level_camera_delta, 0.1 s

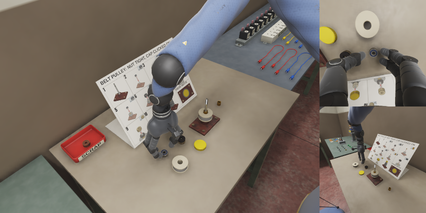R -29 699 537, -1 100 0, -86 0 -51, 38, tips 0 -31 176, 15 30 178, -15 30 178. Base. Camera 743, -5 67 74, 100 7 0

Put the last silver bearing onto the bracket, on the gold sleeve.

R500516499500500500500t500500500i500500500m500500500 B500500500
